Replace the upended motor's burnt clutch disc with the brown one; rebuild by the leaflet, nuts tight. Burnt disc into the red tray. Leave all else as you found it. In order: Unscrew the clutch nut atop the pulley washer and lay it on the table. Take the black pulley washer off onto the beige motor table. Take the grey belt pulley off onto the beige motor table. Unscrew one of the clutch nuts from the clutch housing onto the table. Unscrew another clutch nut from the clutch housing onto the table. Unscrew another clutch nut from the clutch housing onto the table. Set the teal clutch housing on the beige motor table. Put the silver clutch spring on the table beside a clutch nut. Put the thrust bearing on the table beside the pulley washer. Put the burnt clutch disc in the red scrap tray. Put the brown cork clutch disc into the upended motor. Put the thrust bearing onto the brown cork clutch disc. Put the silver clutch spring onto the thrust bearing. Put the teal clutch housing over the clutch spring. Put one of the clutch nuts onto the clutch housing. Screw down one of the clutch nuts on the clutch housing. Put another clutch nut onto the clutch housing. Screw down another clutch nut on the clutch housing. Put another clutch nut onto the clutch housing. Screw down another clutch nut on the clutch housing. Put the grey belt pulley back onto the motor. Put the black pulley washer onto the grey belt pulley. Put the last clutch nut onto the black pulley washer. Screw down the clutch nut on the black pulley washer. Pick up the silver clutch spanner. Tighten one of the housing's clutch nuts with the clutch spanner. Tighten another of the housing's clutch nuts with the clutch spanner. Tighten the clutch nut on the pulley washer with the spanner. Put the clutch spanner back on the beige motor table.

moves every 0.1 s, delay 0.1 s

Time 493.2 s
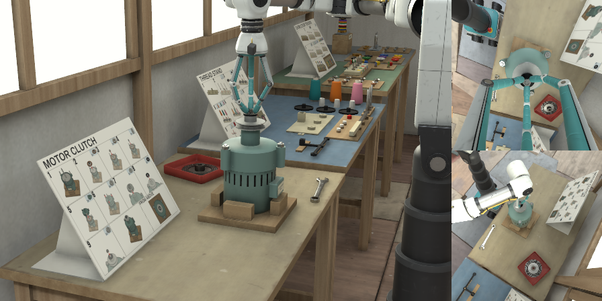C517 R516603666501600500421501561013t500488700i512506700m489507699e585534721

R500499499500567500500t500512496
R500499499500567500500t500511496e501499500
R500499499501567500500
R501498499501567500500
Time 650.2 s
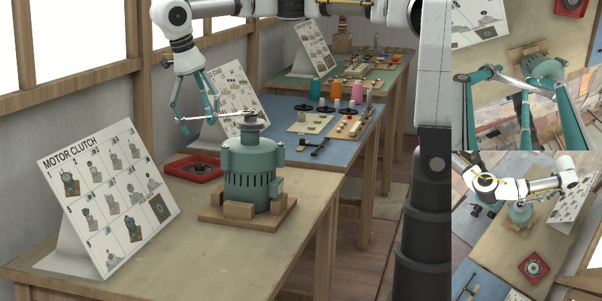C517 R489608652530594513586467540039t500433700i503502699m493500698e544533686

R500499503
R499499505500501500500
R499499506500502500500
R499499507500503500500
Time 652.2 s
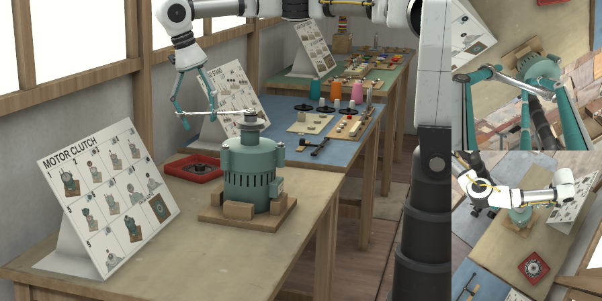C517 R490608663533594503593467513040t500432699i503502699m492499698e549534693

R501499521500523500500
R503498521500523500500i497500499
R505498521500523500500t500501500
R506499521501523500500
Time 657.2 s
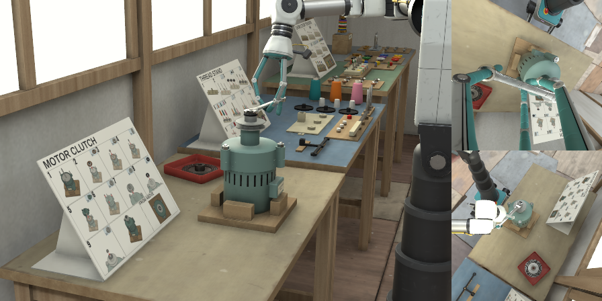C517 R530608688483595472452467419040t500432699i502502699m492497696e628536730

R502498497500502501500m503499498
hold
hold
R506499494500506500500
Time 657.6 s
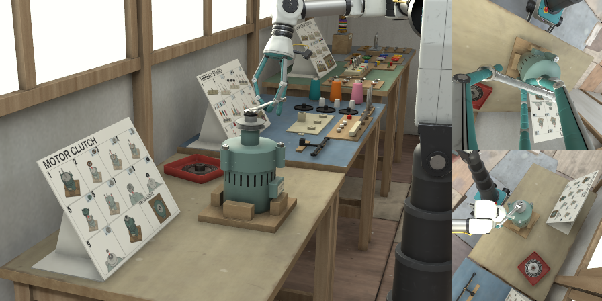C517 R530608688483594472451467419040t500432699i502502699m492497695e629536730

R510499492500510500500
R513498490500513500500
R514498489499513500500
R515498488
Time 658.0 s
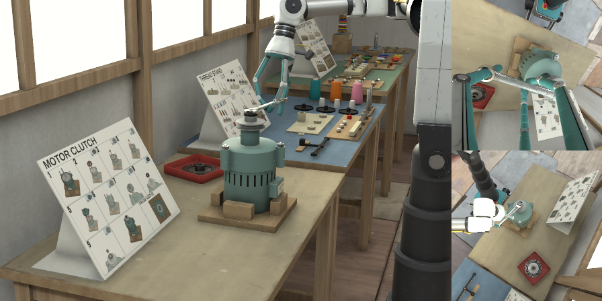C517 R530608688480595474446467422041t500432700i504501699m493497695e631536730

Rt500501500i496500499m502499499
hold
R514499489499509499500
hold
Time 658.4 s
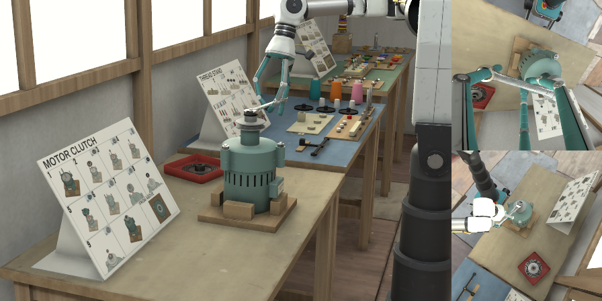C517 R530608688480594474446467422042t500431700i504501699m492496695e631536730

R513499490499509499500
R509499493499505499500
R505499496499499499500
R500499499499495500500
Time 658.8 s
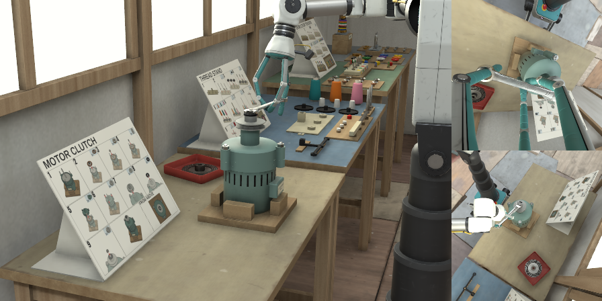C517 R530608688482595473448467421042t500431700i502501699m491496695e631536730

R496499502500493500500
R495499505500495501500
R496499506500497501500t500501500m505499498
R498499509
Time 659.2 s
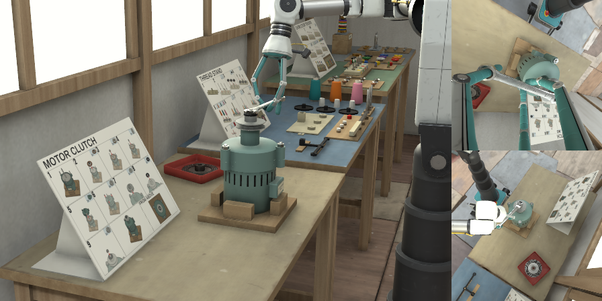C517 R530608689485594471456467417041t500432699i501502699m491496695e627537730

R501499511i498499499m503499498
R502498513
R503496514
R503496510
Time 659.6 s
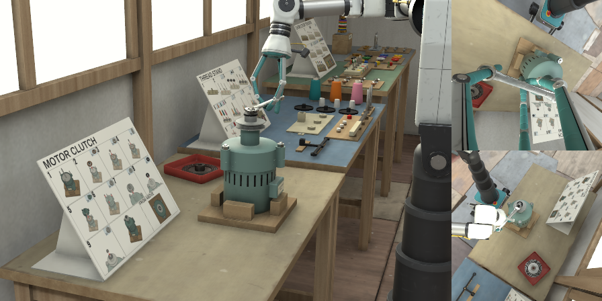C517 R530608693484594471456467417041t500431699i502501699m491496694e628537730

hold
hold
hold
R499495500500497500500
R499491503500493500500
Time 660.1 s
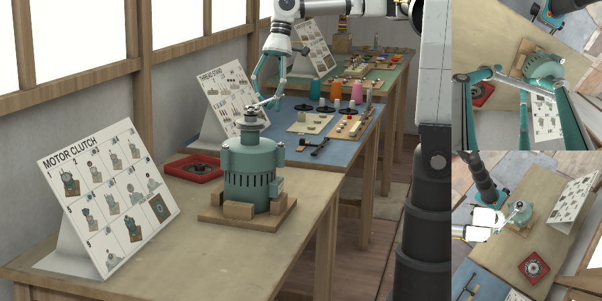C517 R530607695484594471456467417041t500431699i502501699m491496694e629537730

R497491508500488500500
R496493512500484500500
R494495516500480500500
R493496517500478500500e480498500
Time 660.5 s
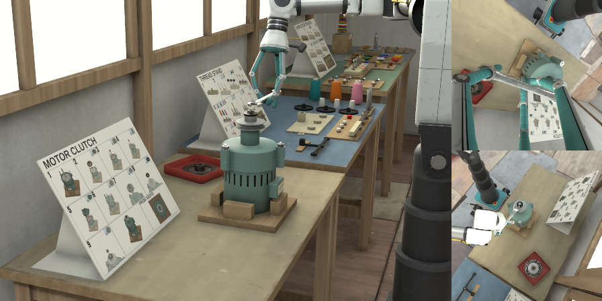C517 R530605697487594469464467413041t500431699i502501699m491496694e626537730

R493497515500478500500
R493497514501478500500
R493498512501478500500
R493499511501477500500
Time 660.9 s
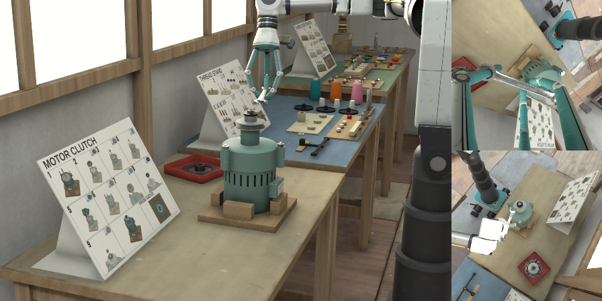C517 R527604704497594466491466406041t500431699i502501699m491496694e619536730

R493500509501477500500
R494500506500478500500
R494501505500478500500
R494501504501478500500
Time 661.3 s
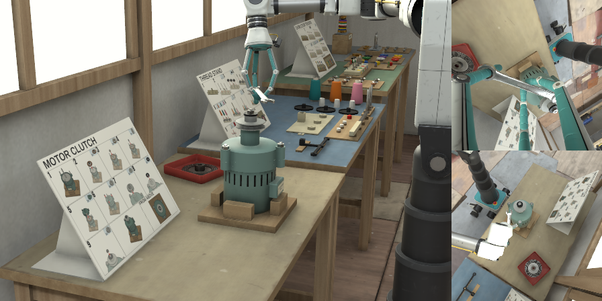C517 R525605708507594467518467407041t500431699i502501699m491496694e610536729

R494501504501478500500
R494501503501478500500
R495501502501478499500
R496501501501477500500
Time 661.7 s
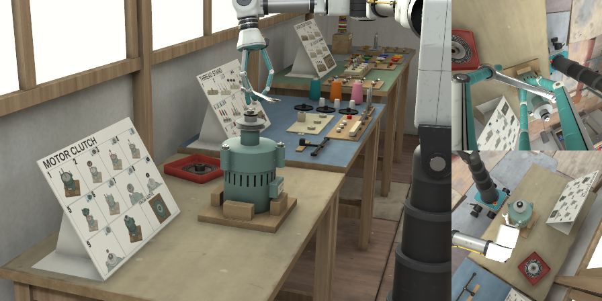C517 R523606710515594470542467416041t500431699i502501699m491496694e602537727

R497501499500477500500
R499501498500477500500
R500501496501478500500
R501501495501478500500
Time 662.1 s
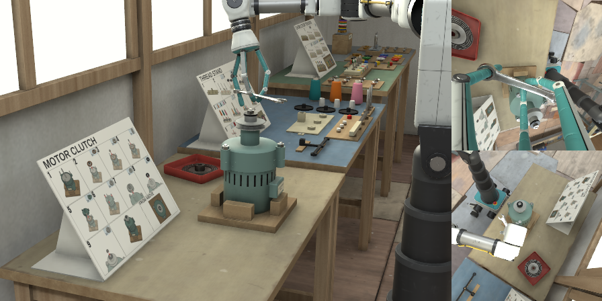C517 R523606711523594476564467431041t500431699i502501699m491496694e595537725

R502501494501478500500
R502502494500478500500
R503501493500478499500
R503501493500477499500
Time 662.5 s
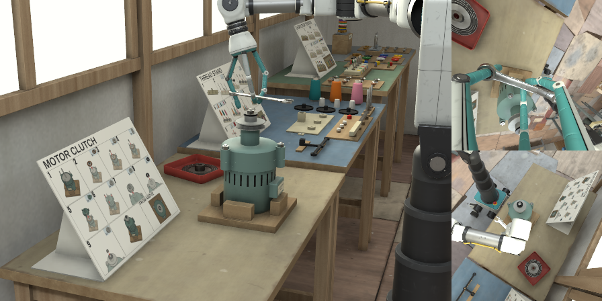C517 R523607710528595484581467451041t500431699i502501699m491496694e592536724

R505501492500477500500
R508501492500478500500
R510501491500478500500e503496501
R511501490501478500500
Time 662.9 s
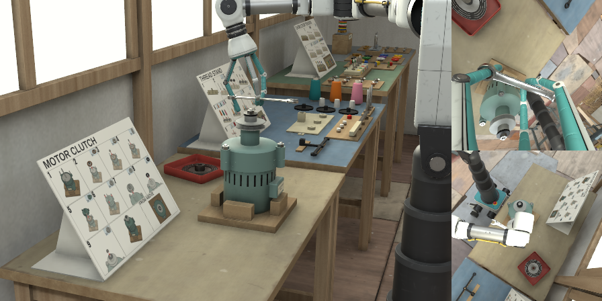C517 R525609709532594492591467475041t500431699i502501699m491496694e590536724

R512501490501478500500
R513501489500478500500
R513501490500478500500
R514501490500477500500
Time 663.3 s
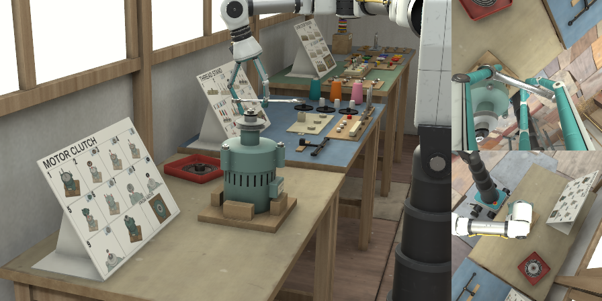C517 R529609706533594502594467500041t500431699i502501699m491496694e592535724

R515501490500477500500
R518501490500478500500
R520501491500478500500
R521502491500478499500
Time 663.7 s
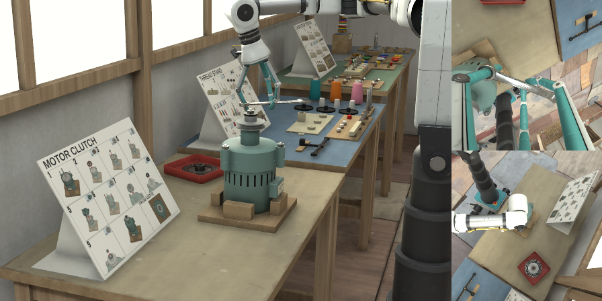C517 R534610704531594511591467527041t500431699i502501699m491496694e595535725

R522503492500478499500
R524504492500478499500
R526507493500478500500
R527511494500478500500
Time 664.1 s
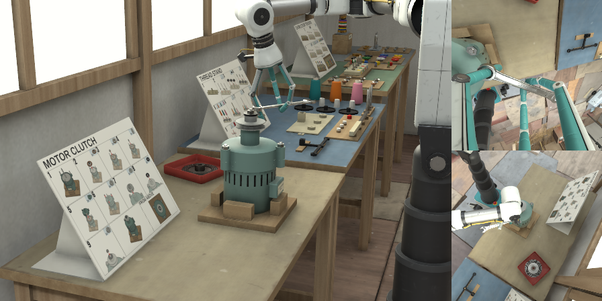C517 R541612702527594519580467550041t500431699i502501699m491496694e601535727

R528518495500478500500
R529525496500478500500
R530535497500478500500e530507505
R529544498500479500500e528509504
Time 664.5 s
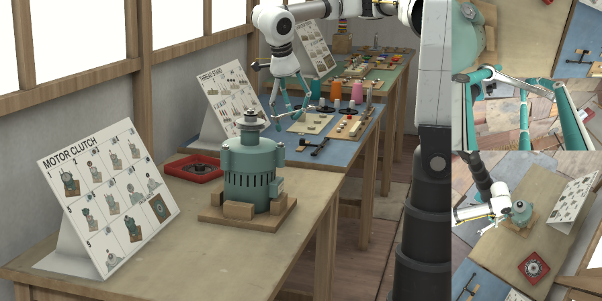C517 R550618701520594526563467570041t500431699i502501699m491496694e609536729

R526552498500481500500e521511502
R524557499500484500500e517513501
R522559500500485500500e514513501
R521560500500486501500
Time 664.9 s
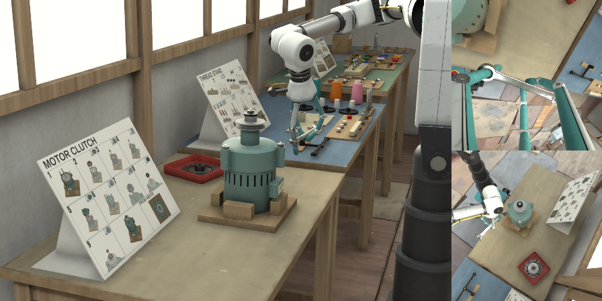C517 R559636701514594530545467583041t500431699i502501699m491496694e616540730

R520559500500487501500
R519555501500488501500
R515544501500491500500
R511532500500493500500
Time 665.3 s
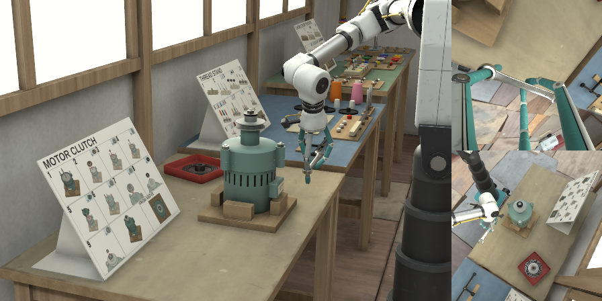C517 R566657701508594532531467589041t500431699i502501699m491496694e618546729

R506518499
hold
hold
R501499499500500501500
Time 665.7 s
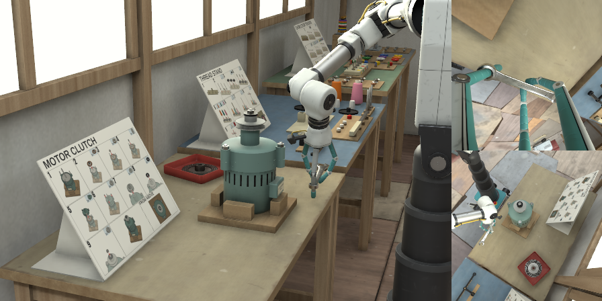C517 R568666702506594533525467591041t500431699i502501699m491496694e618548729

hold
hold
R501499499496500501500
R500501500493500501500
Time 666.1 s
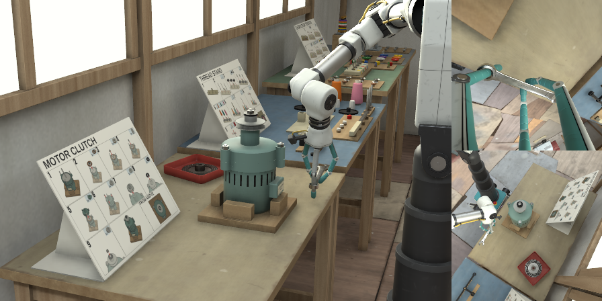C517 R568666702506594533525467591041t500431699i502501699m491496694e618548729

R501503501490500501500
R501504501489500502500
R501506501489500502500
R501507502489500502500
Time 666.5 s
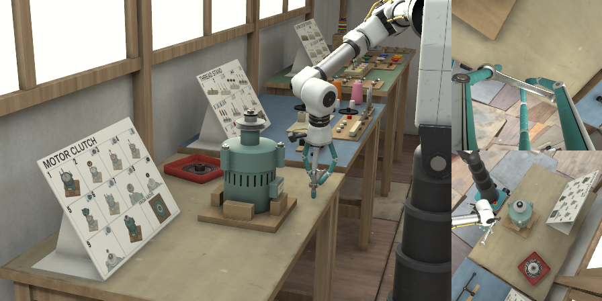C517 R568668702505597524525475594041t500431699i502501699m491496694e624547729

R501508501489500502500
R500508501489500502500
R500509501490500502500
R500510501490500502500
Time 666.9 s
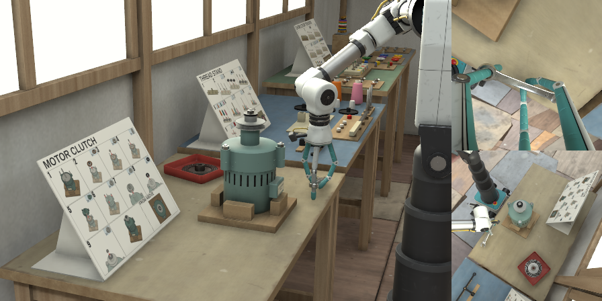C517 R568671702502600509526491596041t500431699i502501699m491496694e629546729

hold
R501503500
R500500499499500501500
Rt500501500
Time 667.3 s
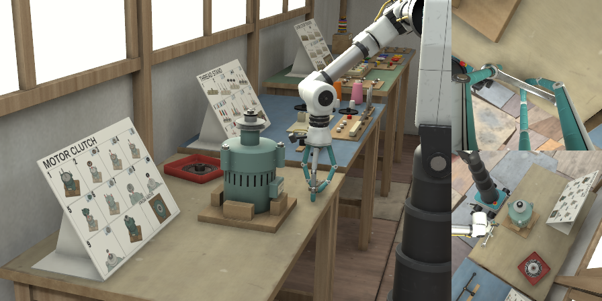C517 R568674701500600500526500597040t500432699i501501699m492495693e632546729

hold
Rt500499500i503502500m497502500
Rt500499500m498501499
Rm498501499
